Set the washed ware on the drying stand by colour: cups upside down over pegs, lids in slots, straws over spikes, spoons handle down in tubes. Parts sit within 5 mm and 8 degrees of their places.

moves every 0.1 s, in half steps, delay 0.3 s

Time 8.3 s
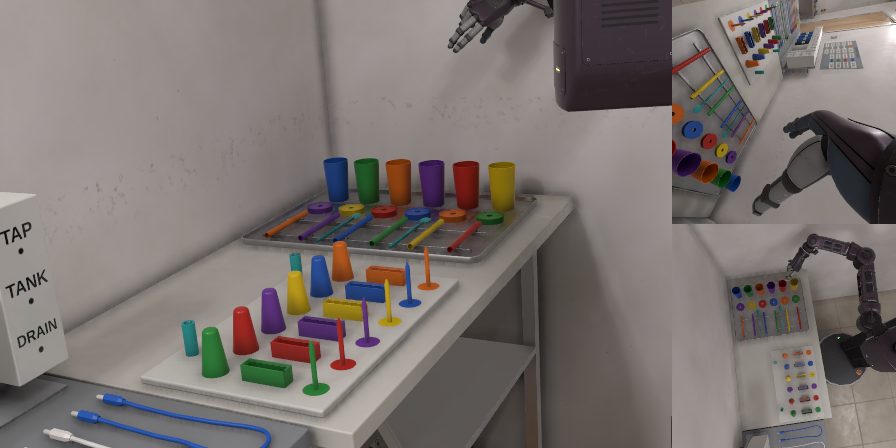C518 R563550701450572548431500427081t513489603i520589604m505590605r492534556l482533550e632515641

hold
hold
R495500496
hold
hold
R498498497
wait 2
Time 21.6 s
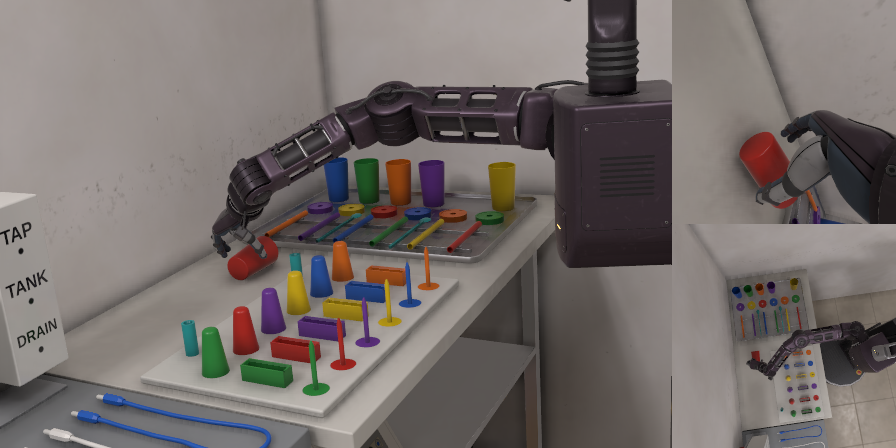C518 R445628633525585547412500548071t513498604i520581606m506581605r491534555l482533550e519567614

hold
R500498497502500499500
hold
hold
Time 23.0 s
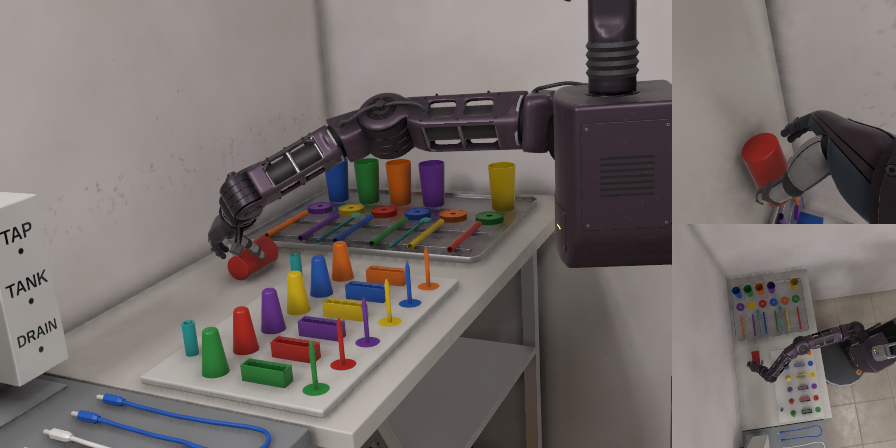C518 R445628632531577556412500548071t513498604i520581606m506581605r491534555l482533550e515570606

R500520497t500505500i500496500m500495500
R502512499t500505500m500495500
R502504499t500505500i500496500m500495500
Rt500504500i500496500m500495500
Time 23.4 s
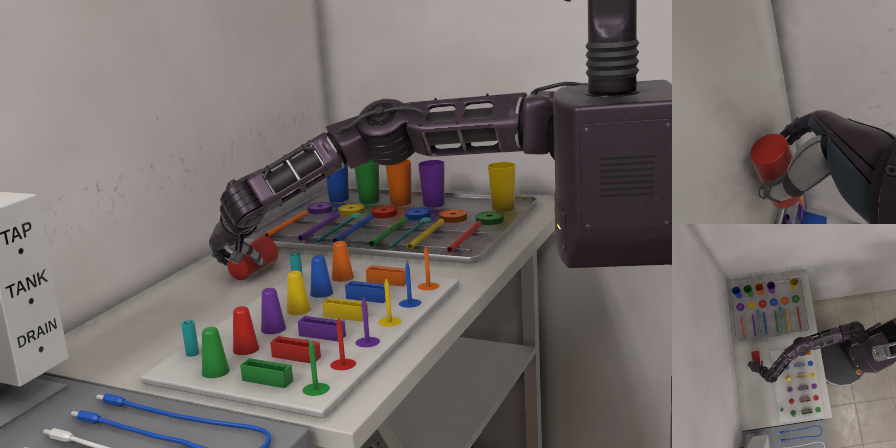C518 R445633632531577556413500548059t513504605i520575606m506574605r492534555l482533550e515574605

Rt500504500i500496500m500495500
Rt500504500i500496500m500495500
Rt500499500i500496500m500499500
Rt500499500i500496500
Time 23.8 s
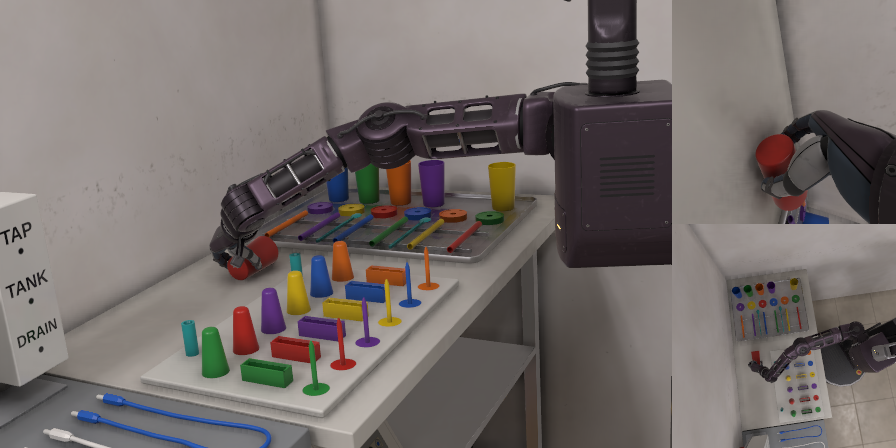C518 R445633632531577556412499548049t513508605i520571606m506569605r492534555l482533550e515574605

Ri500495500
Ri500495500
Rt500503500i500499500m500498500
Rt501509499i500498499m500496499r500500499
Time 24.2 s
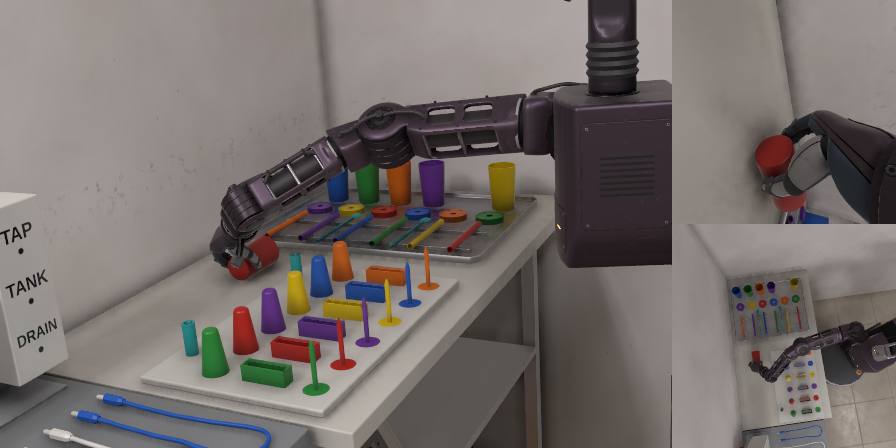C518 R445633632531577556412499548047t513508605i520567606m506568606r492534555l482533550e515574605

Rt501515499i499496499m500494499r500500498l500500498
Rt501515499i499494499m500494499
R502488493497500500500t501515498i499492499m499492498r500500498l501500498
R502472486494498502500i500491499r500500498l501501498
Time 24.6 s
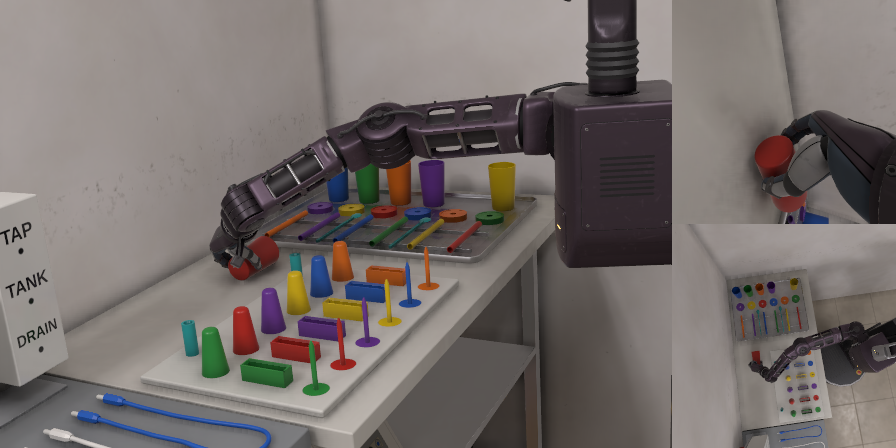C518 R445633632531577556412500548044t513509604i520566605m506566605r492534554l482533549e515574605

R505456474485496504500t500514498r500500498
R507452460475494506500r500500498l500500498e518442534
R508452447467492509500
R510452440464492509500r500500498l500500498
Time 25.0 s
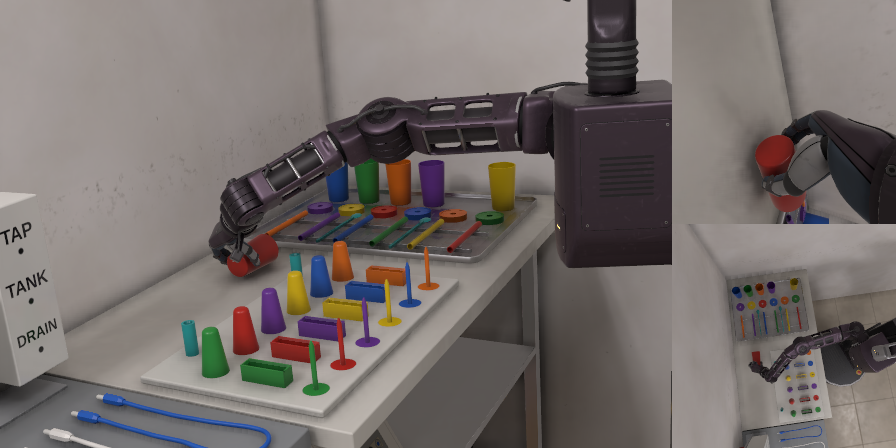C518 R445630630530578554412500547043t513510604i520565605m505566605r492534552l483533547e515572606

R511454437462492509500
R511456437462490509500
R510460436462490509500r500501498l500501499
R508462434463490510500
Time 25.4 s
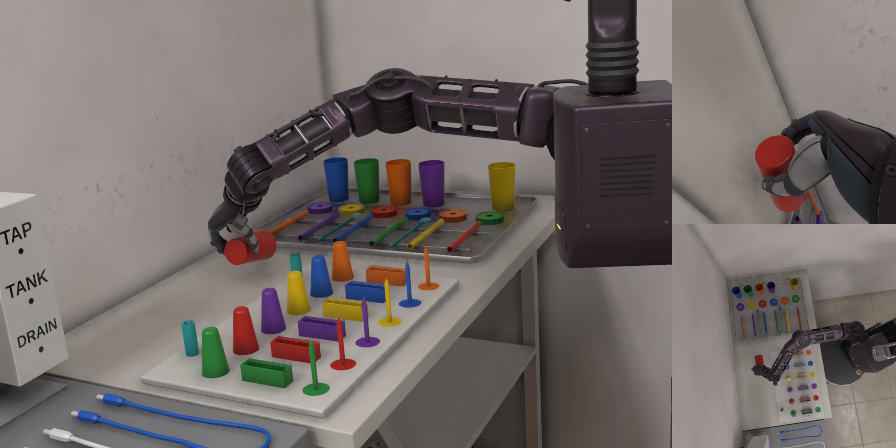C518 R446620618522591534409506541043t512510604i520565605m505566605r492534550l482533544e520560615

R510464433463490510500
R510466433462490509500
R510470433463490507500e516490518
R510474433463490507500
